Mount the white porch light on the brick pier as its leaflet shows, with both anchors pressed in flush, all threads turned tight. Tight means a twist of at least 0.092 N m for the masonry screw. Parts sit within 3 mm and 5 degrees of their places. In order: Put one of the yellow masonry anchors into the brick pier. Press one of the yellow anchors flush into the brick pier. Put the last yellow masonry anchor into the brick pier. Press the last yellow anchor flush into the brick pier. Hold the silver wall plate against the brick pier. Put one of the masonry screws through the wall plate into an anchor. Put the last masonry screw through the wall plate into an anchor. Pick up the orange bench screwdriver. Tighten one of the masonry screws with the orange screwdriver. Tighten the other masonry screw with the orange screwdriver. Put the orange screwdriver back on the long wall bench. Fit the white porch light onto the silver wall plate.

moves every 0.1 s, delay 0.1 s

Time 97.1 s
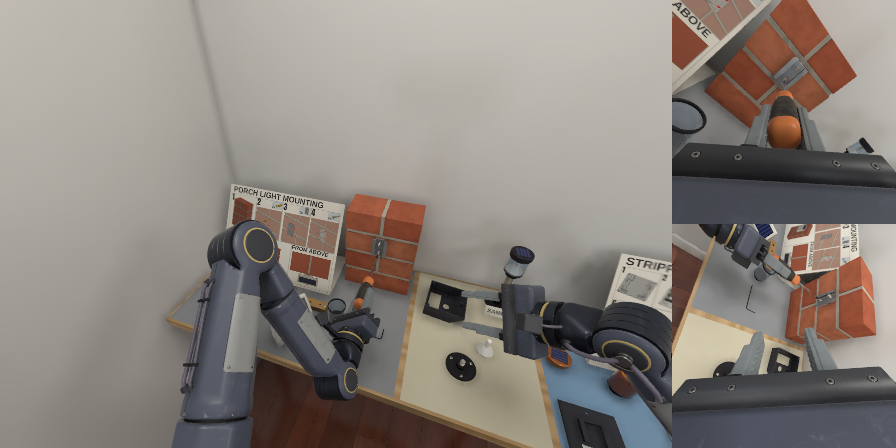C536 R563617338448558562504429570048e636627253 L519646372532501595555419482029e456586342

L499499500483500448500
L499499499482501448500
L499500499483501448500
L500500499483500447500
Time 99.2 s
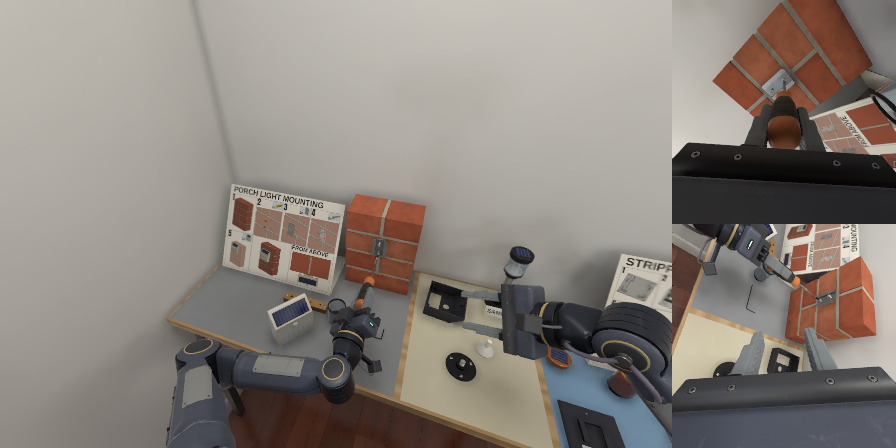C536 R563618338448558562504429570048e636627253 L519646373533500595431568524029e424659331

L501499504502500505500
L500499501503501510500
L500499502505501514500
L500500501507500520500
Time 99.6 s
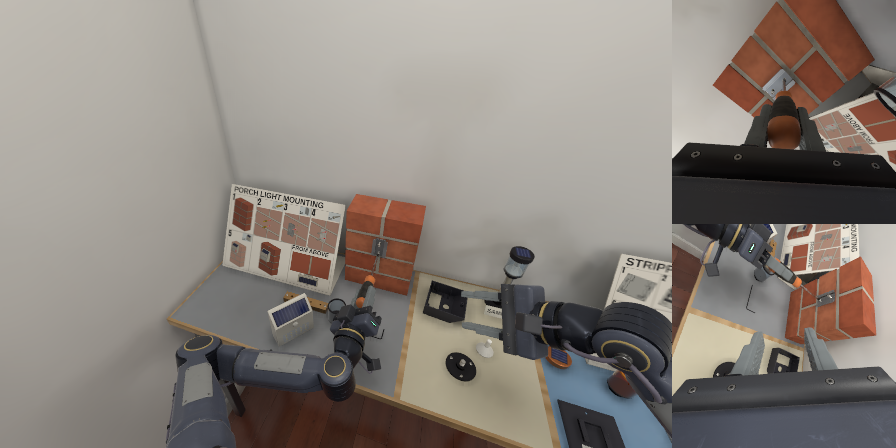C536 R563617338448558562504429570048e636627253 L520646374533500594424560526029e424654333

L501500501512500533500
L500500501516501546500
L500499502518501552500e509439520
L500500501518501552500
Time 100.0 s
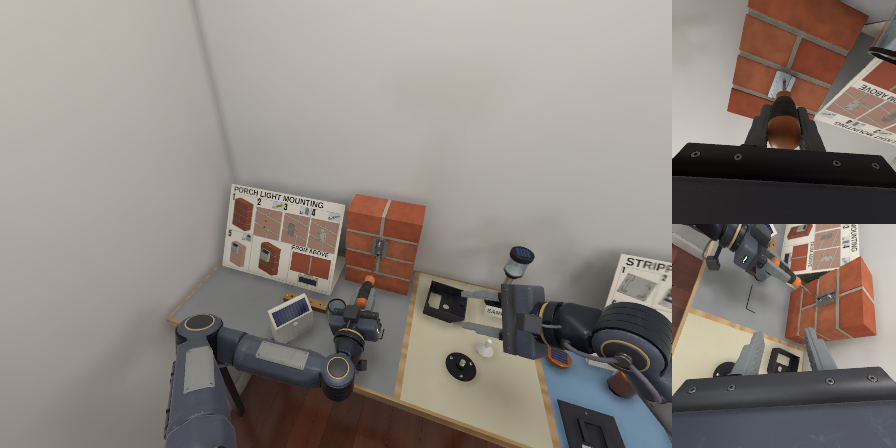C536 R563618338448558562504429570048e636627253 L520646374533500595406506533029e426635341

L501500501518500553500
L500499501518500552500
L500499502518501554500
L500499502518501554500
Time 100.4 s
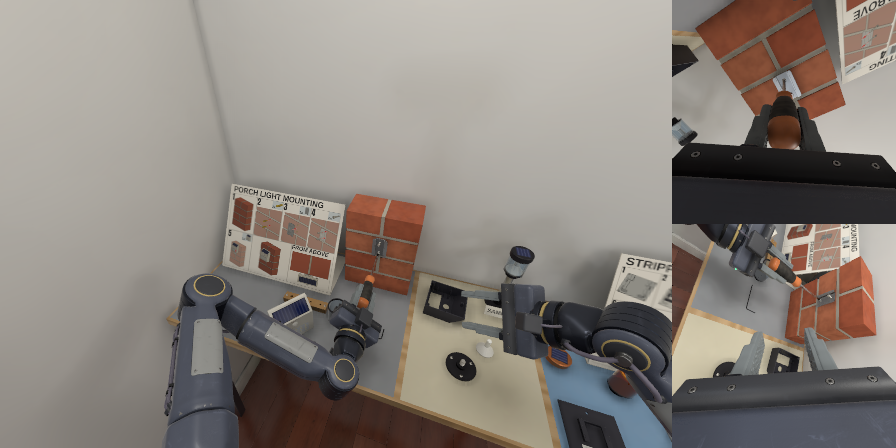C536 R563617338448558562504429570048e636627253 L520646374532500595432431523029e435612345

L500499502519501554500
L500500502519501553500
L500499502518501552500
L501499501518500554500
